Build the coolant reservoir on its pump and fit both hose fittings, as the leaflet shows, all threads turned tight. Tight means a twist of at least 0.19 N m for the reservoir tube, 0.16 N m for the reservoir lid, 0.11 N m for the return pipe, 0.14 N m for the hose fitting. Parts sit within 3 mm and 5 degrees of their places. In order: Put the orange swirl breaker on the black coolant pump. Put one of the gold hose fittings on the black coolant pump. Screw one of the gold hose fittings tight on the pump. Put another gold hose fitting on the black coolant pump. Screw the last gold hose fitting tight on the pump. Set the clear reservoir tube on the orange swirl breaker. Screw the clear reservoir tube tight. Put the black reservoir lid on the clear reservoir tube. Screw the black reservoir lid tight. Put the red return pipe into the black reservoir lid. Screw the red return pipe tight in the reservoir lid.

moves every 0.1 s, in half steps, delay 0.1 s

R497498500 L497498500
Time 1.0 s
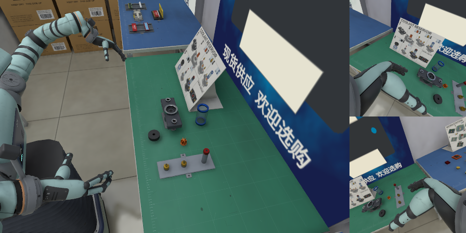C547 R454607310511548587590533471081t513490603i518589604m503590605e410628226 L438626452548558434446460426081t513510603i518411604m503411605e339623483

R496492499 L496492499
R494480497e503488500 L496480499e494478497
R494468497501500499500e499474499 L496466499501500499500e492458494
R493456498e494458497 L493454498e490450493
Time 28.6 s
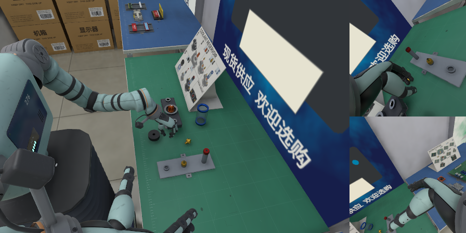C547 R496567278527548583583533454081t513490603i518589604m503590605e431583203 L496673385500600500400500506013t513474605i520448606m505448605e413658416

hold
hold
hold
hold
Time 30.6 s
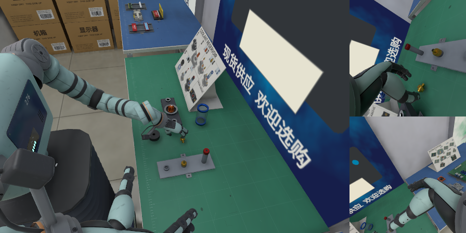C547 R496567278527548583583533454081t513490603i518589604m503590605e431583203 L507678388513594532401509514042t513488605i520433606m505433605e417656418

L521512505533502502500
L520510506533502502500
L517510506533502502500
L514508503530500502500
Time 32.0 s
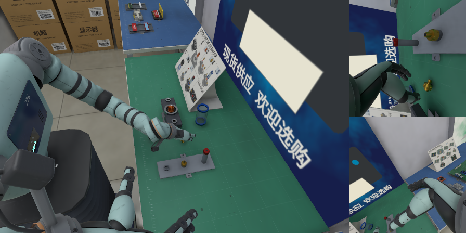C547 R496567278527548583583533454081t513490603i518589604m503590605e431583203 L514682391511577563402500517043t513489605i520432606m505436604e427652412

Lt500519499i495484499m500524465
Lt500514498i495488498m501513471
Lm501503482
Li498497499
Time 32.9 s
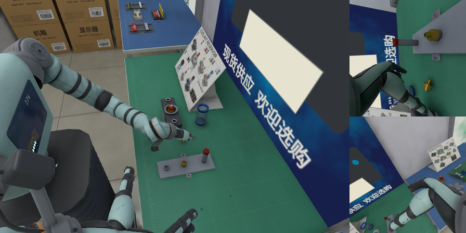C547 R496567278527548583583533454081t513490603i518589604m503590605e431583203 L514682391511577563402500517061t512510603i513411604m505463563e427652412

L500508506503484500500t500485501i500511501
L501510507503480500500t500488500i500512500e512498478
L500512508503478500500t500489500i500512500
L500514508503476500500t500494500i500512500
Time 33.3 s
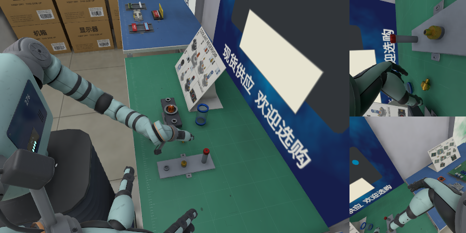C547 R496567278527548583583533454081t513490603i518589604m503590605e431583203 L514685392504576565400500506041t513496605i513423605m505463563e429652408

L500514508504476499500t500493500i500506500
L501514510504478499500i500505500
L501514510503480500500t500496500i500503500m500500499
L500512508503482500500t500501500i500502500m500501500
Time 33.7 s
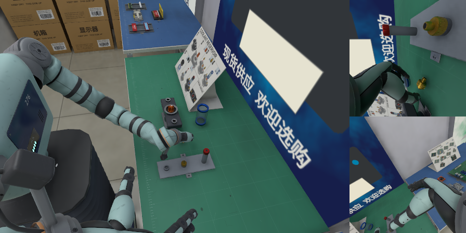C547 R496567278527548583583533454081t513490603i518589604m503590605e431582203 L514688394493574567400500490028t513489605i513433605m505463563e431652401

L500508506t500499500i500503500m500501500
L499508504i500501500m500500501
L496514507499500499500t500499500i500499500
L496518507i500499500
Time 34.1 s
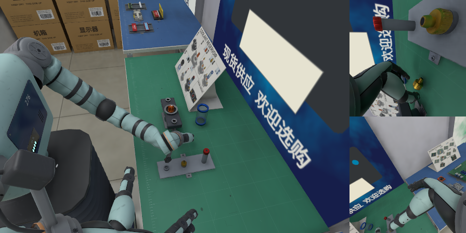C547 R496567278527548583583533454081t513490603i518589604m503590605e431582203 L514691395486573567402500480024t513487605i513436605m505464563e433651398

L497514506
L499508501m500500499
hold
hold
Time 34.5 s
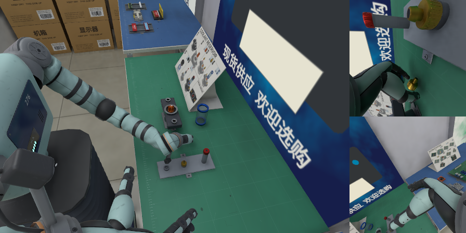C547 R496567278527548583583533454081t513490603i518589604m503590605e431582203 L514695396486573567402500480025t513487605i513435605m505463563e433651398

hold
hold
Lt500494500i500505500
Lt500489500i500511500
Lt500488500i500512500
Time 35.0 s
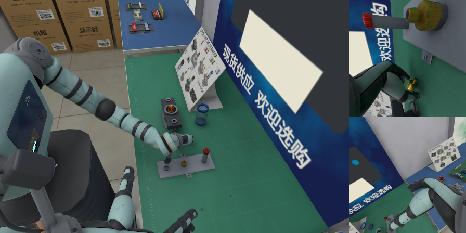C547 R496567278527548583583533454081t513490603i518589604m503590605e431582203 L514695396487573567402500480021t513484605i513437605m505463562e433651398

Lt500497499i500503499
Lt501490498i501509498m500500498
Lt501484495i502515495m500500497
Lt502481494i503518494
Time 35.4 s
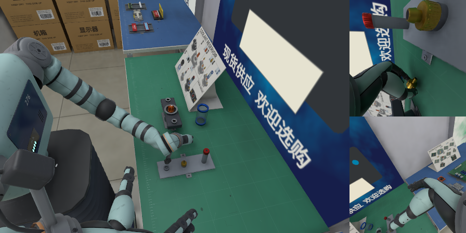C547 R496567278527548583583533454081t513490603i518589604m503590605e431582203 L514695396487573567402500480010t513476604i513445605m505463561e433651398

Lm500500497
hold
Li502517494m500500497
hold
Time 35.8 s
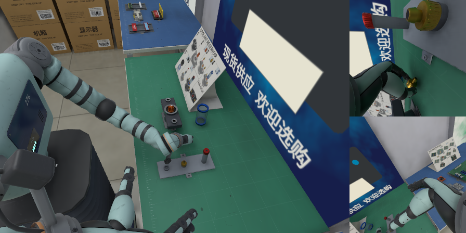C547 R496567278527548583583533454081t513490603i518589604m503590605e431582203 L514695396487573567402500480008t513475604i514446605m505463558e433651398

hold
L499480501501498499500m500500498
L497460503500496497500
L496446501496496496500
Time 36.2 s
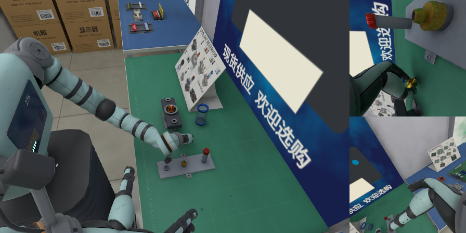C547 R496567278527548583583533454081t513490603i518589604m503590605e431582203 L514694396486573567402501480008t513475604i513446605m505463556e433651398

L497440503492496491500m500499498e497502511
L496442507482498487500
L494448511472498485500
L491452517466498485500e480508528
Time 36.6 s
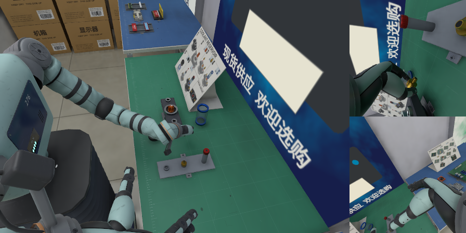C547 R496567278527548584583533454081t513490603i518589604m503590605e431583203 L514681396491581558403506477008t513475604i513446605m505462553e431652401

L490456524466498485500e484502546
L488458528468498484500e484498555
L487462532466498485500e475502546
L484466535466498485500e470506538
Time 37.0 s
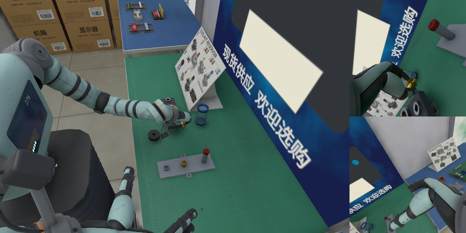C547 R496567278527548583583533454081t513490603i518589604m503590605e431583203 L512672401501594535404511473009t513475604i513446605m505462553e426654410

L482470539466498485500
L482476542463498485500
L484478544463496485500
L482482545466496485500
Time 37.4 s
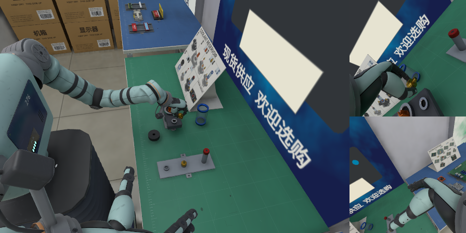C547 R496567278527548584583533454081t513490603i518589604m503590605e431583203 L509667408512599509406514469009t513475604i513446605m505462553e419655418

L481486546466498485500
L481488546465498487500
L481490546465498487500e456492543
L481494546465498487500e454490545
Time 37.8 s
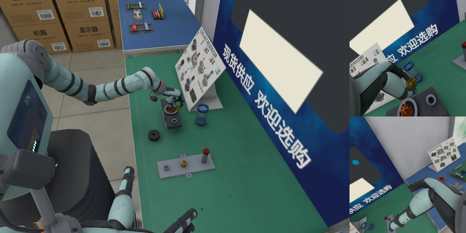C547 R496567278527548583583533454081t513490603i518589604m503590605e431583203 L507664416521597486408515463009t513475604i513446605m505462553e409656425

L480498548465498487500
L480500548463498488500
L481500546463498488500
L481502546465498487500
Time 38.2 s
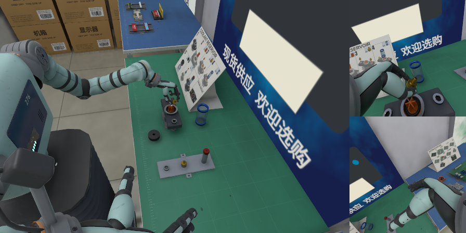C547 R496567279527548583583533454081t513490603i518589604m503590605e431583203 L502663427531585458410512458008t513475604i513446605m505462553e399654433

L481502546465498487500
L482504545463498488500
L482508545463500488500
L482510545465500487500e490502496
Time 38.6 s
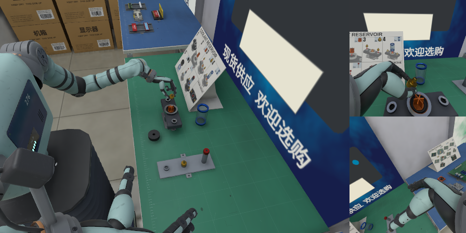C547 R496567279527548583583533454081t513490603i518589604m503590605e431583203 L499664436539568437412509454008t513475604i513446605m505462553e392654436

L482512545465498490500e496506490
L482516542465498490500
L484522538466500488500
L488524525472500491500
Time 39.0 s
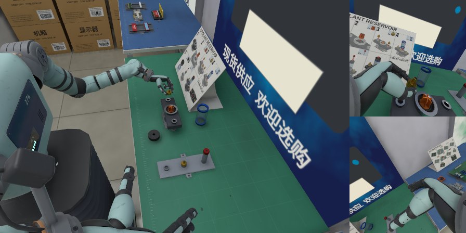C547 R496567279527548583583533454081t513490603i518589604m503590605e431583203 L496667445544545422412503452008t513475604i513446605m505462553e391654435

L493524513480500497500
L497516506490500498500
L499506501
hold
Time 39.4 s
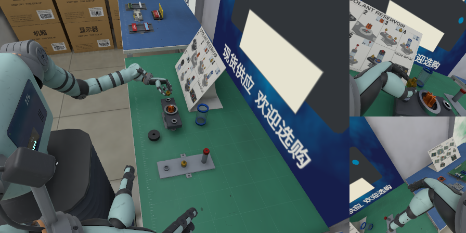C547 R496567279527548583583533454081t513490603i518589604m503590605e431583203 L495672448546533417412500452008t513475604i513446605m505462553e394655433

L497498500
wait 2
L499498499
L499500499
L499502499
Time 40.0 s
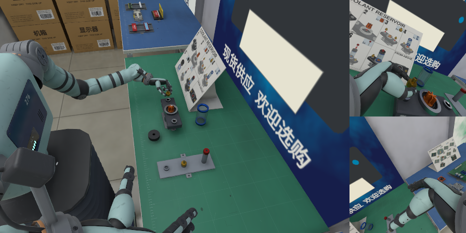C547 R496567279527548583583533454081t513490603i518589604m503590605e431583203 L495672448546533417412500452008t513475604i513446605m505462553e394655433

L497504500
L497506500
L497508500
L497508500
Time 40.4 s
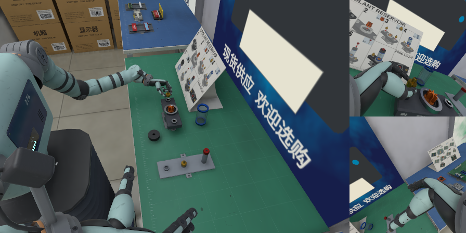C547 R496567279527548583583533454081t513490603i518589604m503590605e431583203 L495674448546533417412500452008t513475604i513446605m505462553e394655432

L499506499
L499506499
L499508501
L499508501
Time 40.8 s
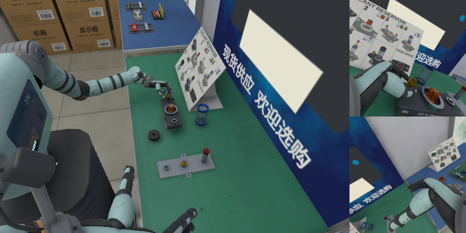C547 R496567279527548583583533454081t513490603i518589604m503590605e431583203 L495676448546533417412500452008t513475604i513446605m505462553e395656432

L497508500
L497506500
L497506500
L499506501
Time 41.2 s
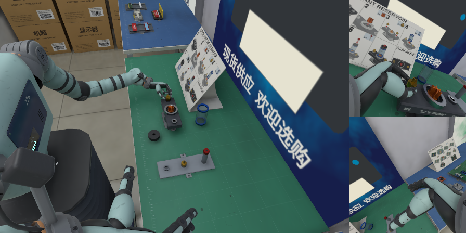C547 R496567279527548583583533454081t513490603i518589604m503590605e431583203 L495679448546533417412500452008t513475604i513446605m505462553e396656431

L499504501
hold
L499498501
hold
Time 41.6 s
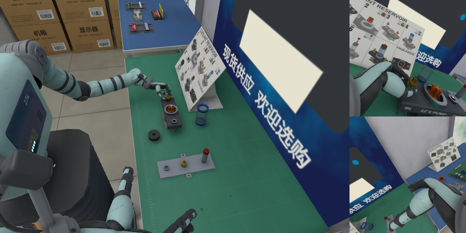C547 R496567278527548583583533454081t513490603i518589604m503590605e431583203 L495679448546533417412501452008t514475604i513446605m505462553e396656431

Lt499483494
hold
hold
hold
L499498501
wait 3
Lt500488497i502511497
Lt500497499i500503499
Lt500501500i500499500
Lt500501500i500499500
Lt500502500i500498500
Lt500502500i500498500
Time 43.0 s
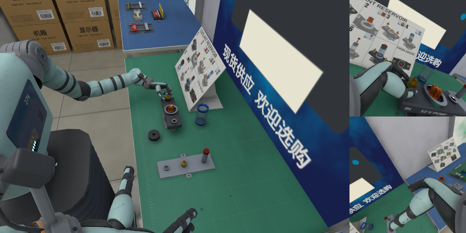C547 R496567279527548583583533454081t513490603i518589604m503590605e431583203 L495679448546533417412500452012t514478604i513444605m505462553e396656431

Lt499506500i499494500m500501502
Lt499506500m500500505
Lm500500505
Li500498500m500500505
L497494500t500502500i500497500m500500504
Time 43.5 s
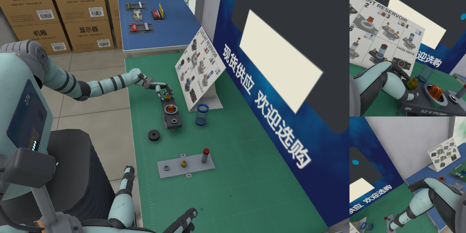C547 R496567279527548583583533454081t513490603i518589604m503590605e431583203 L495679448546533417412500452019t513483604i513439605m505463556e396656431

L496490504m500501504
L493484510
L488474514
L487468518
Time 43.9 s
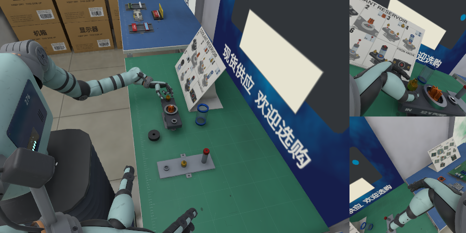C547 R496567279527548583583533454081t513490603i518589604m503590605e431583203 L494677449546533417412500452023t513485604i513436605m505464562e395656432

L488470517
L490476513
L494484508
hold
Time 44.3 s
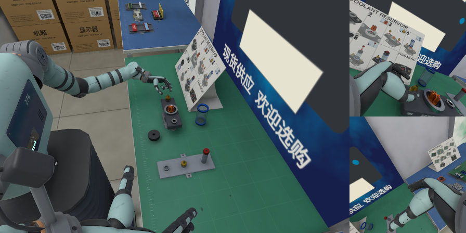C547 R496567279527548583583533454081t513490603i518589604m503590605e431583203 L492672452546533417412500452023t513485604i513436605m505464562e393654435

hold
hold
Lt500502501i500498501m500500502
Lt500508501i502491501m499498513
Lt500517501i504484501m499488531
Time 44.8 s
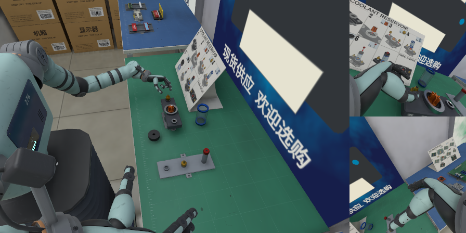C547 R496567279527548583583533454081t513490603i518589604m503590605e431583203 L492671453546533417412500452025t513486605i513434606m505464563e393654435

Lt500521499i506479499m499462539
Lt500518498i505486499m501450530
Li504491498m501462513
Lm501477502
